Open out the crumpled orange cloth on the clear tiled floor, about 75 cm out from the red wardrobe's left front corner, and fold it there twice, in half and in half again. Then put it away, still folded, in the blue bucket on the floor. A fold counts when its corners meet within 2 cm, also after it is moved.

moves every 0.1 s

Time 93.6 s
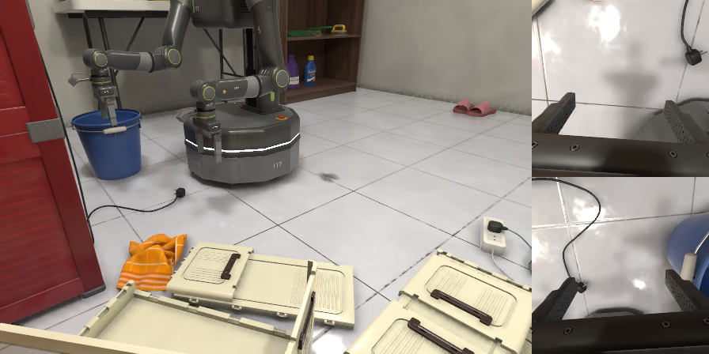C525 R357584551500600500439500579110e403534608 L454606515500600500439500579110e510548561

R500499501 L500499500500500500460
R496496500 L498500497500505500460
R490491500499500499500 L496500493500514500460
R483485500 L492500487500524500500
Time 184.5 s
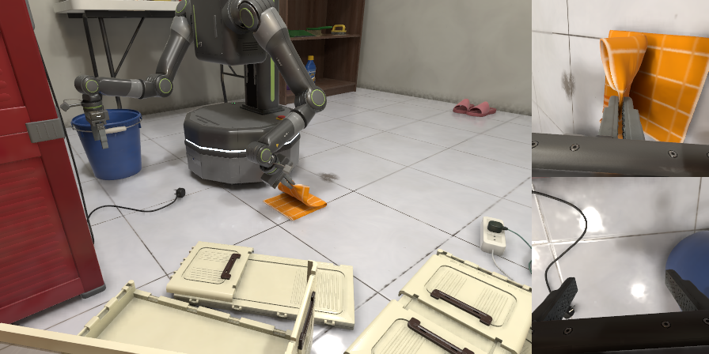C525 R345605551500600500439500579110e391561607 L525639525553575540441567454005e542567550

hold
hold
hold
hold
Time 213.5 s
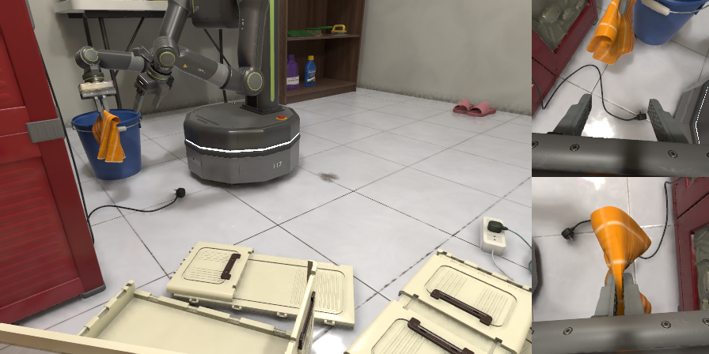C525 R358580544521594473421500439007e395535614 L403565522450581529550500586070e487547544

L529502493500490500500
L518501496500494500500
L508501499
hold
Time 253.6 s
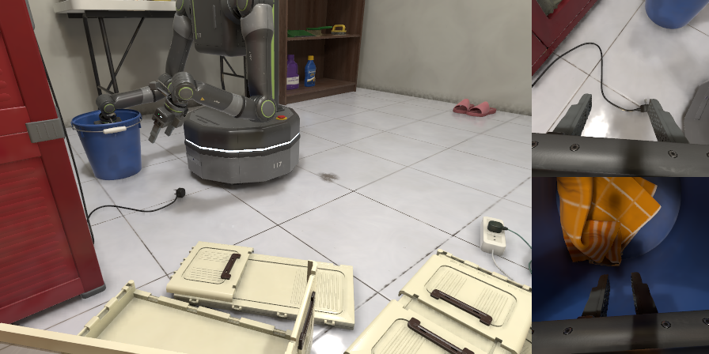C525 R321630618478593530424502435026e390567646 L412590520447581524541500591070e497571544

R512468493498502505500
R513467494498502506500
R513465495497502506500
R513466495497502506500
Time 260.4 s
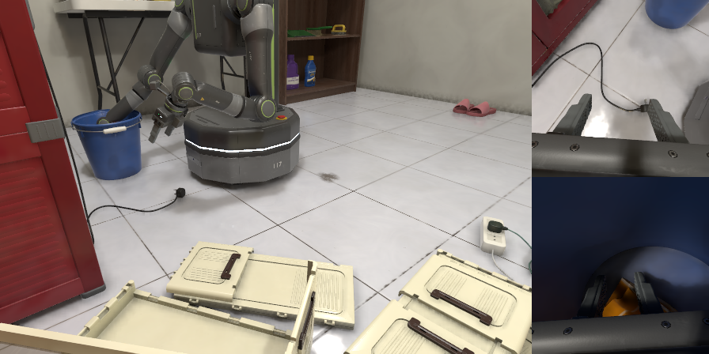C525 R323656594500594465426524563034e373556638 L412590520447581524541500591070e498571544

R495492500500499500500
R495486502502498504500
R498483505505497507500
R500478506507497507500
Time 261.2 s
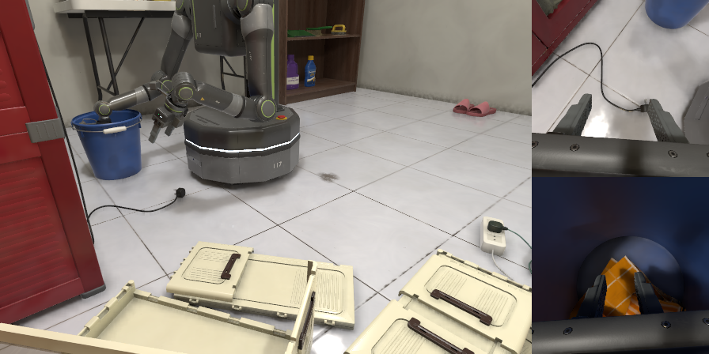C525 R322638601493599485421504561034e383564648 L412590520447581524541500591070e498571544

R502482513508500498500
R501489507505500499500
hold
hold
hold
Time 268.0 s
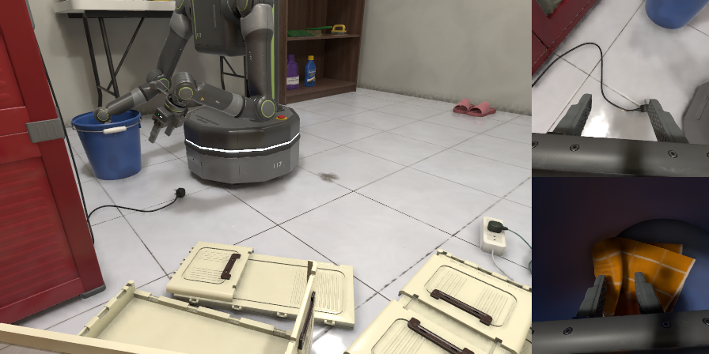C525 R340645609531595501416528454034e380562644 L412590520447581524541500591070e497571544

R506512500499501498500
R505510500
R504510500
R503510500
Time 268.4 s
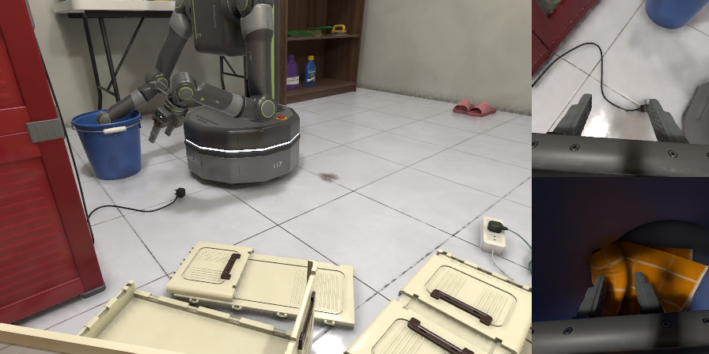C525 R342650609531595500416528454034e379561642 L412590520447581524541500591070e497571544

R503509500
R502505500
hold
hold
hold
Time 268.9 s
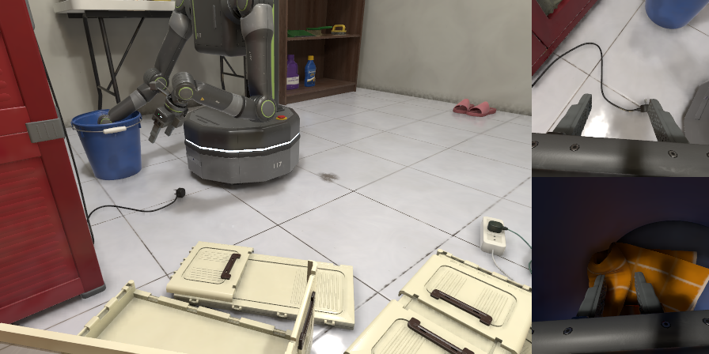C525 R343653609531595500416528454034e378560640 L412590520447581524541500591070e497571544

R501499501500500500466
hold
R500500500
hold
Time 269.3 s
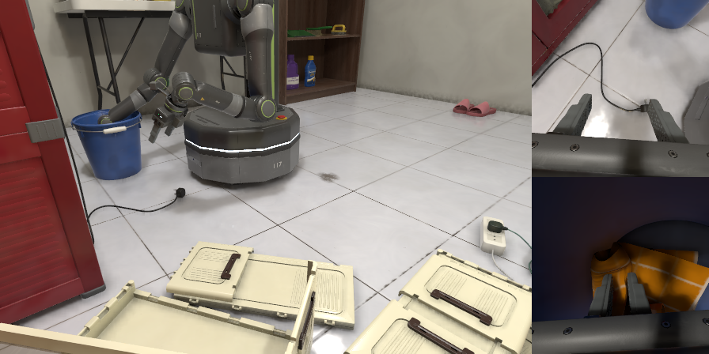C525 R343653609531595500416528454018e378560640 L412590520447581524541500591070e497571544

hold
hold
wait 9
R502499501500500499500
R504498502501500497500
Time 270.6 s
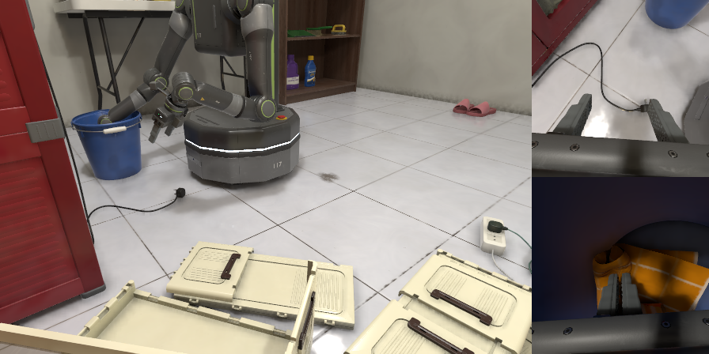C525 R343653609532595500416529454004e378560640 L412590520447581524541500591070e497571544

R506498503502499497500
R506498503501499497500
R506498503501500497500
R505498503502500497500
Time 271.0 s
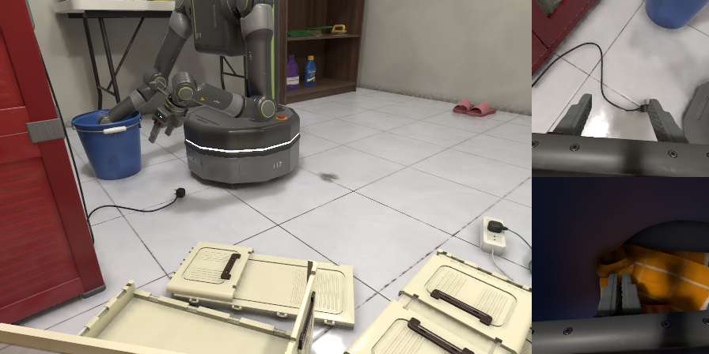C525 R345652611536593502418533454004e378560640 L412590520447581524541500591070e497571544

R503498502501500498500
hold
hold
hold
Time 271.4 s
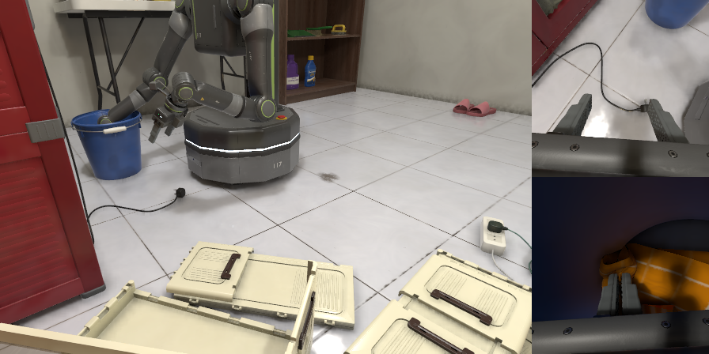C525 R346652611538592503418535454004e377560640 L412590520447581524541500591070e497571544

R502496500502502499500
R503493501503504498500
R503492501504505498500
R503493502504506498500
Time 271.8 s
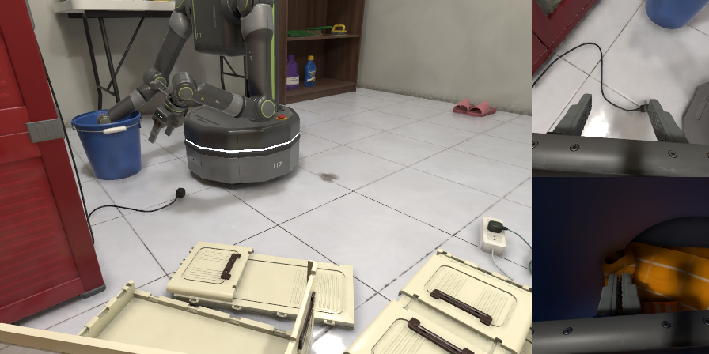C525 R347650611540592505417538460004e378560640 L412590520447581524541500591070e497571544

R503493501504506498500
R503493501504505498500
R501495500
hold
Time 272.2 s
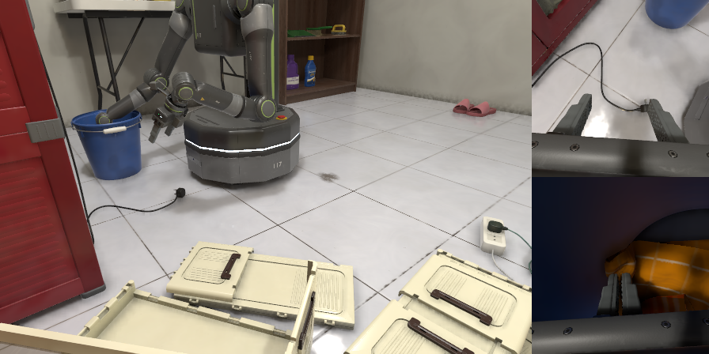C525 R348647612542590507415542467004e378560641 L412590520447581524541500591070e497571544

hold
hold
R498500499499500502500
R495502498497499504500
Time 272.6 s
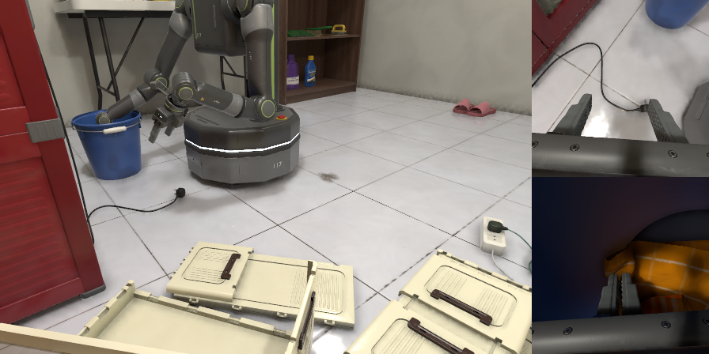C525 R347648611540591506415540466004e378560641 L412590520447581524541500591070e498571544

R494503498497498504500
R494503498497498504500
R494502498497498505500
R495502498497498504500
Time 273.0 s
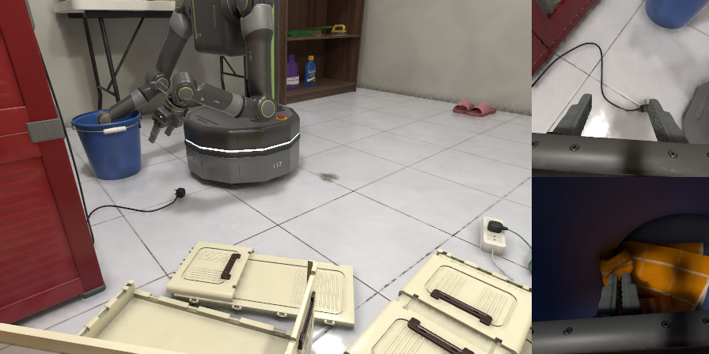C525 R344649610535594503414534462004e379561642 L412590520447581524541500591070e497571544

R497501498498499503500
hold
hold
hold
R500499500500499500534
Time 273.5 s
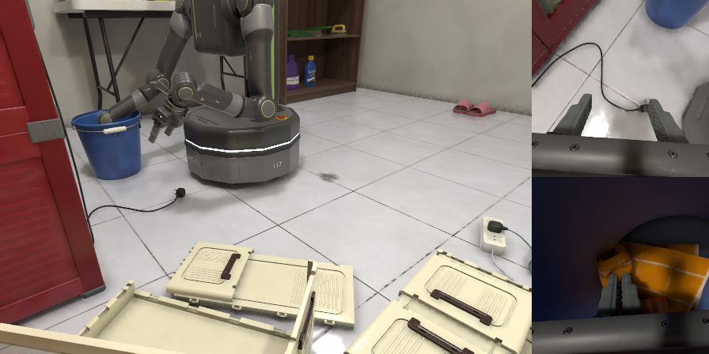C525 R344649610533594502413531461004e380562642 L412590520447581524541500591070e497571544

hold
hold
hold
hold
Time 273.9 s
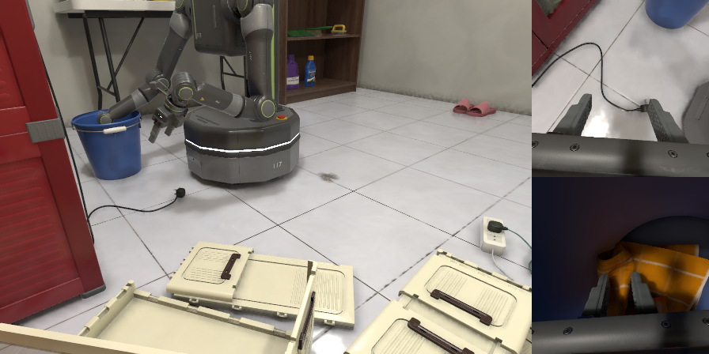C525 R343649610533594502414531460034e380561642 L412590520447581524541500591070e497571544

hold
hold
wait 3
R499497500
R497492499499500501500
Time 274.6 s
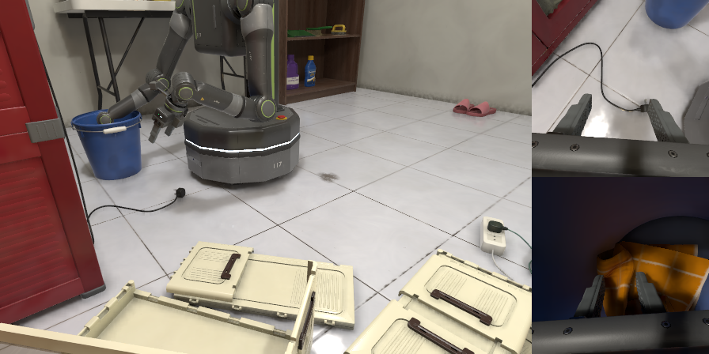C525 R343649610533594502414531460038e380561642 L412590520447581524541500591070e497571544

R495488498499500502500
R495487498499500503500
R496490499
hold
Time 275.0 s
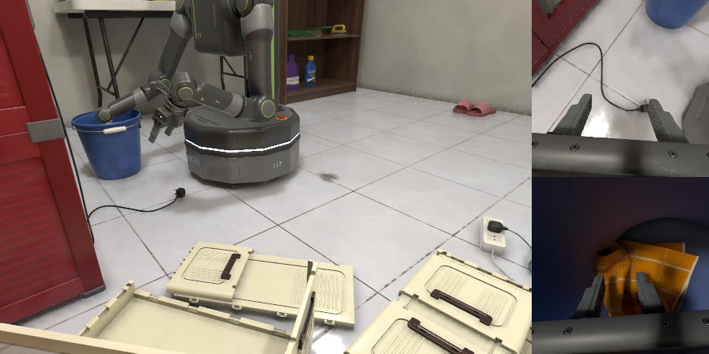C525 R341644609530595501413527460038e381563645 L412590520447581524541500591070e497571544

R500499500
hold
hold
R500505497500501500494
R499511494500502500500
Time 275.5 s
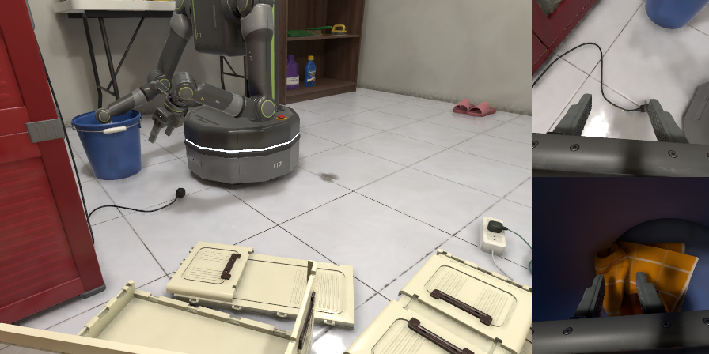C525 R341646608530595501412528461038e381562644 L412590520447581524541500591070e497571544

R500513493500502499500
R501512496500502499500
R502510498
R503509500
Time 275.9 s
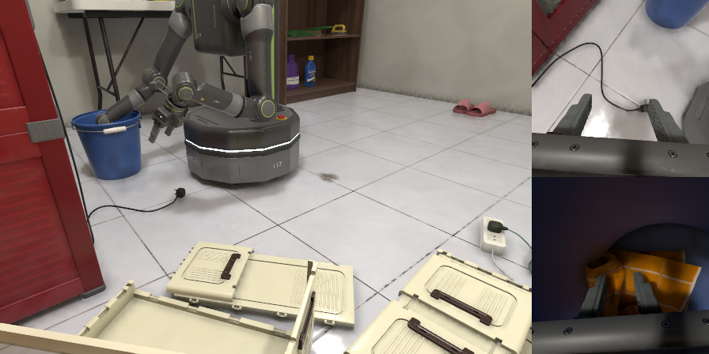C525 R342652607531595500412529462032e377559639 L412590520447581524541500591070e497571544

R503508501
R503507501
R502504500
hold
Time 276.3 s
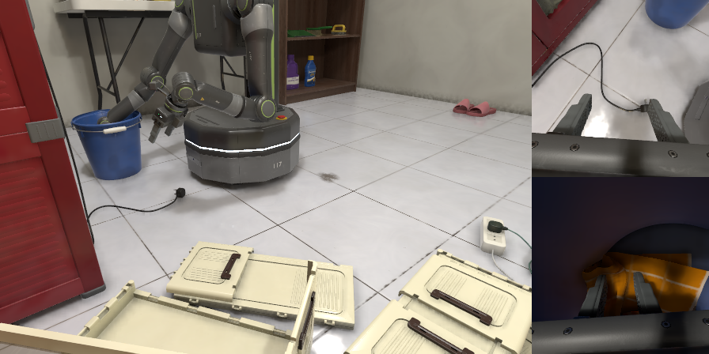C525 R342654607531595500412529462032e376558637 L412590520447581524541500591070e497571544

hold
hold
hold
R501499501
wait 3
R500499500500500500490
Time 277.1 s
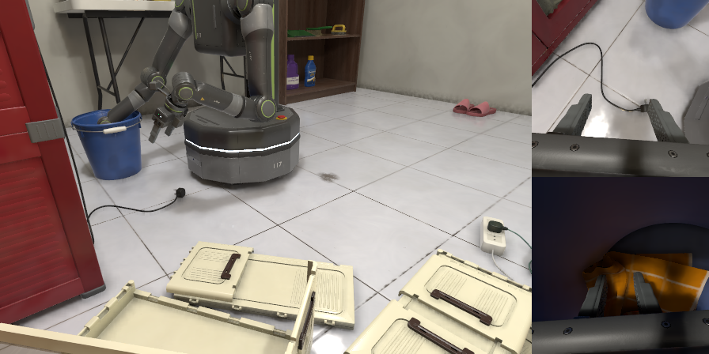C525 R343654607531595500412529463032e376558637 L412590520447581524541500591070e498571544

R500499500500500500490
R501499500500500501490
R501499501
R501499500500500500490
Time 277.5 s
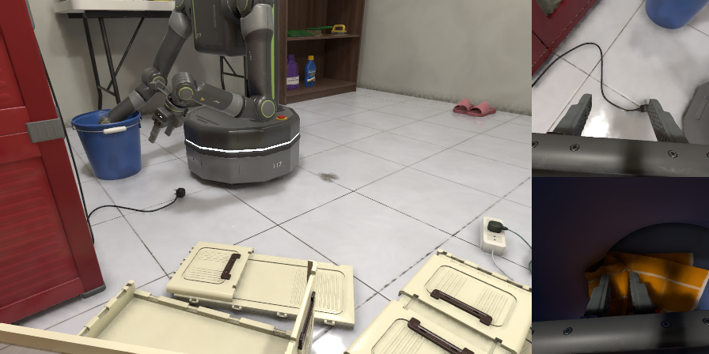C525 R343654607530595500412528463023e377559637 L412590520447581524541500591070e497571544

R500499500500500500490
R500499500500500500490
R500499500500500500490
R500499500500500500494
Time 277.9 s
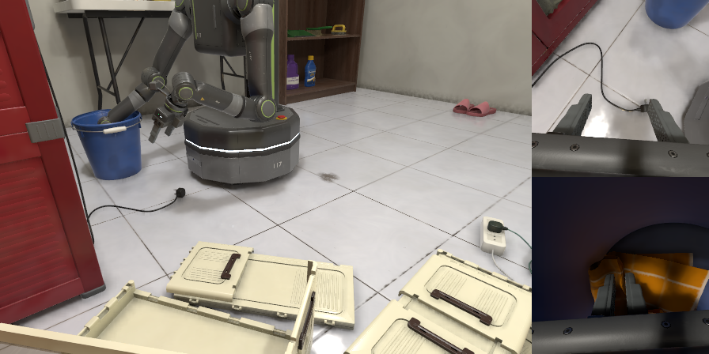C525 R343654607531595500412529463012e377559637 L412590520447581524541500591070e497571544

R500499500500500500494
R500499500500500500494
hold
hold
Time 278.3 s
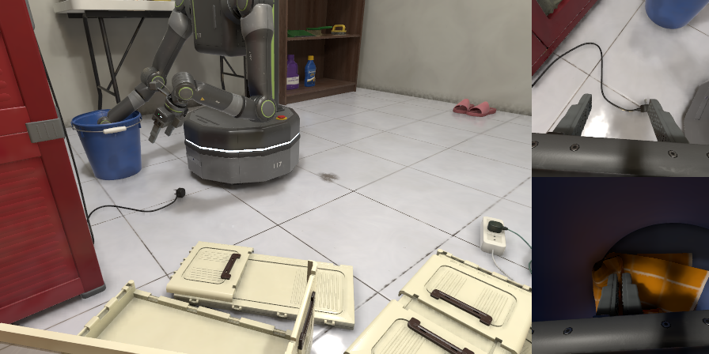C525 R343654607531595500412529463005e376559637 L412590520447581524541500591070e497571544

hold
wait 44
R501498501
R502496502
R503494503500501500500
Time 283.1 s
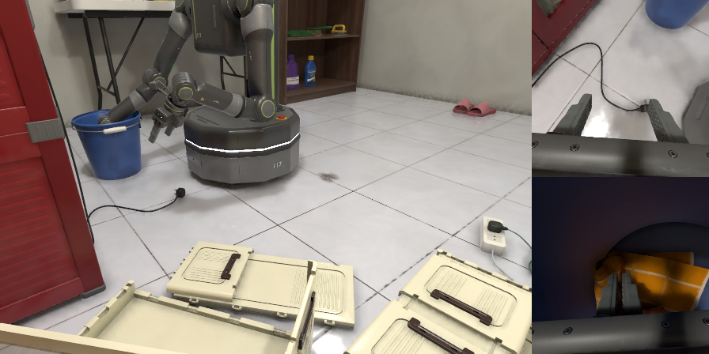C525 R343653607531595500412529463005e377560638 L412590520447581524541500591070e497571544

R504492504501502499500
R505492504502502498500
R505492504503502497500
R505492503503502496500
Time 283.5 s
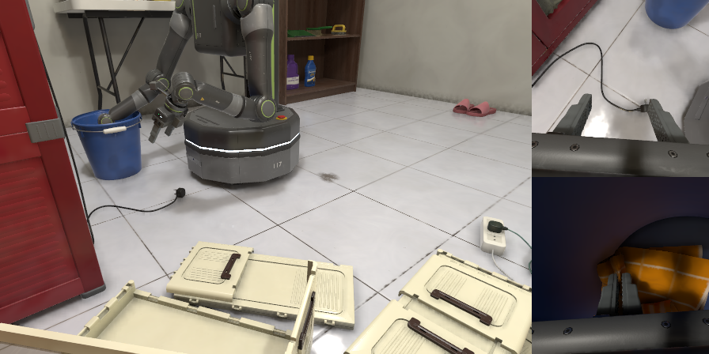C525 R345650609534594502412533467005e380562641 L412590520447581524541500591070e497571544

R505492503503502496500
R505492504502502496500
R505492504502502496500
R503494503502501497500
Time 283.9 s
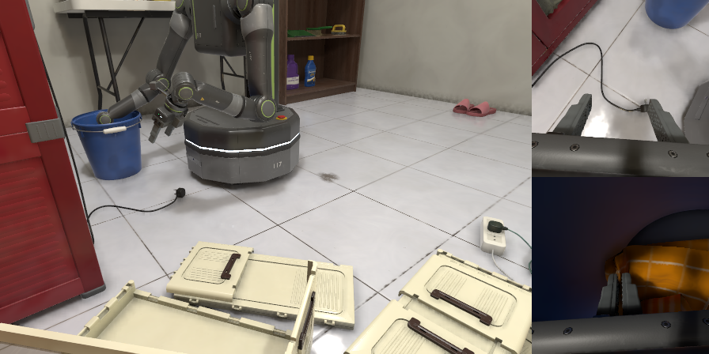C525 R347647610539592504413539470005e380562642 L412590520447581524541500591070e498571544

R502497501
hold
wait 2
R501496500500500499500
R502492500
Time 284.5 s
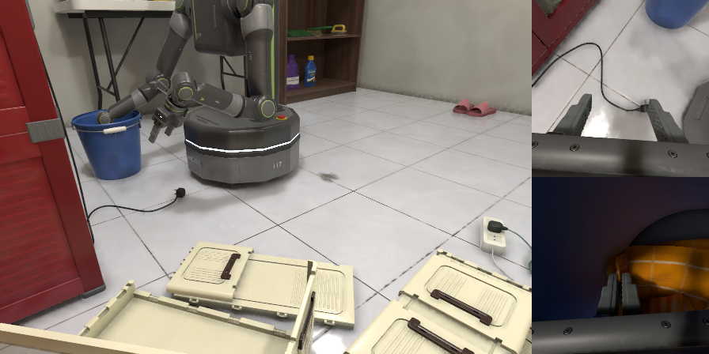C525 R348646611541591505414541470005e380561642 L412590520447581524541500591070e498571544

R502491501501500499500
R502492501501500498500
R502492501500501498500
R502492501500501498500
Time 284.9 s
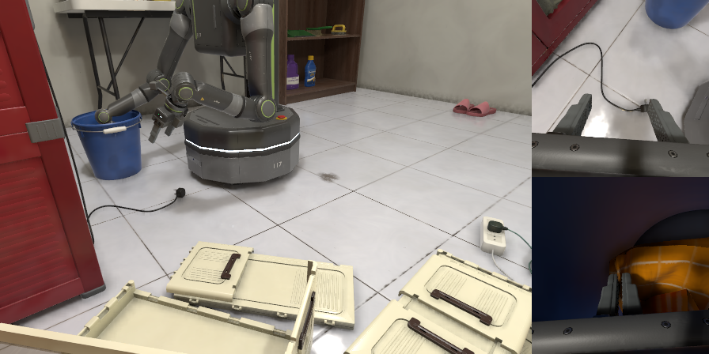C525 R348643611543590506414543471005e380562643 L412590520447581524541500591070e497571544

R502495501
R501497500
hold
hold
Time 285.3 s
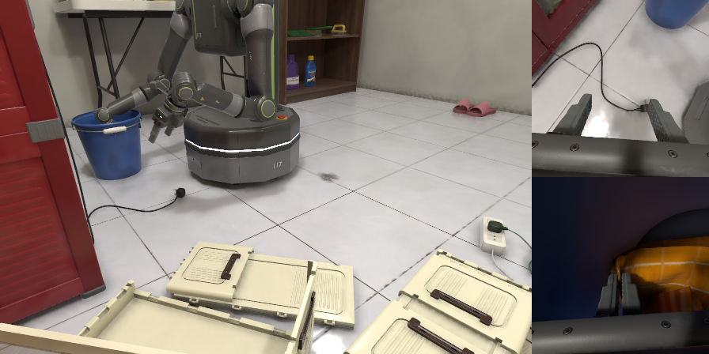C525 R349641611544590506415544472005e381562644 L412590520447581524541500591070e497571544

R500495499
R501491499500501501500
R501490499500502502500
R501491500500502501500
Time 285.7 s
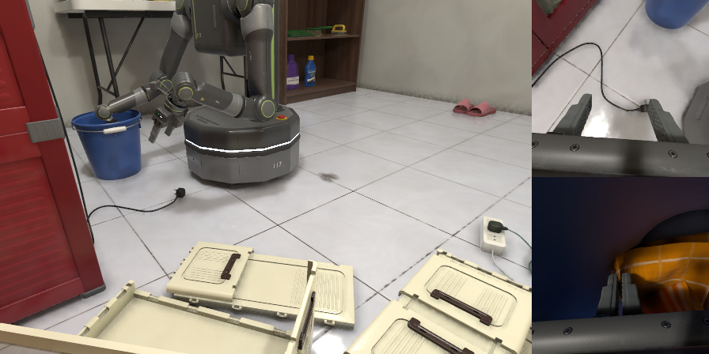C525 R349638611542590505413542473005e382563646 L412590520447581524541500591070e497571544

R501491500500502501500
R501491500500502501500
R501494500
hold
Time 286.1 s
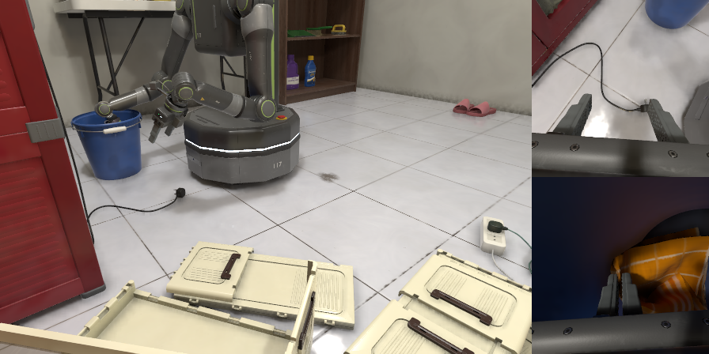C525 R349635611542591504413541475005e384564648 L412590520447581524541500591070e497571544

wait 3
R500499499
R499499499
hold
hold
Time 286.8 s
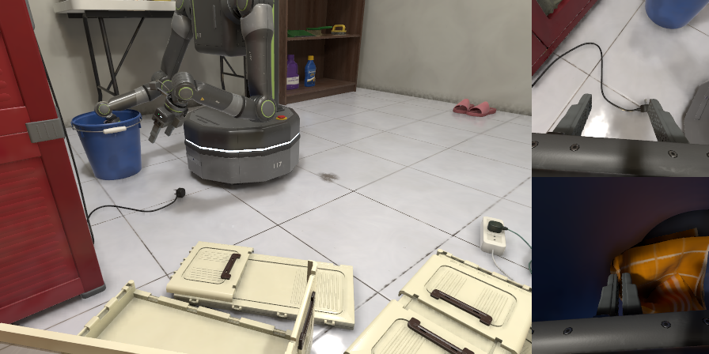C525 R349635610542591504413541475005e384564648 L412590520447581524541500591070e497571544

hold
hold
R501504501501500500500
R501509502501500499500
R501510501
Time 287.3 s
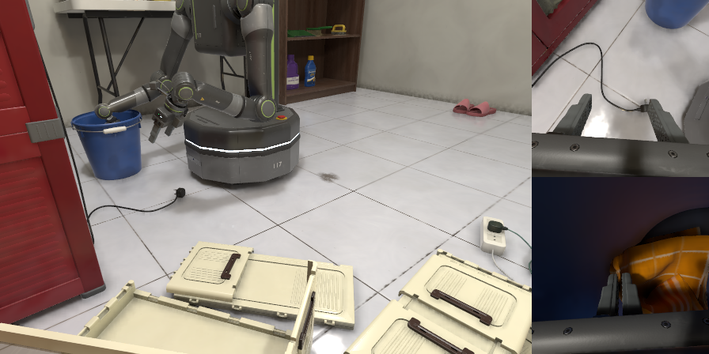C525 R349637611543590505413542475005e383564647 L412590520447581524541500591070e497571544

R500510501501499499500
R500509501
R500508500
R500508501
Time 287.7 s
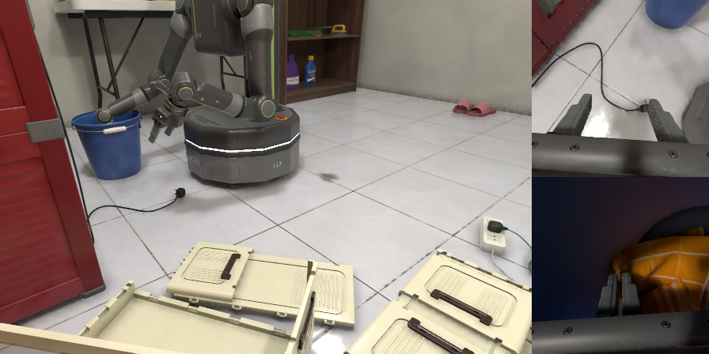C525 R349642611544590506414544475005e381563644 L412590520447581524541500591070e497571544

R498509500500500501500
R498508500
R499507500500500501500
R499504500
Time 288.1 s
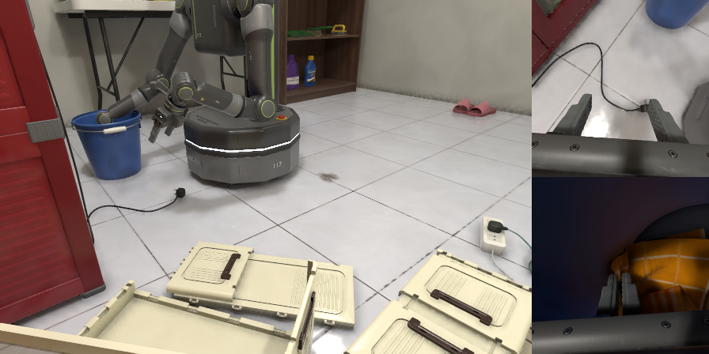C525 R348646611543590506413543475005e380561642 L412590520447581524541500591070e497571544

R500501500
hold
hold
hold
R497501499499499502500
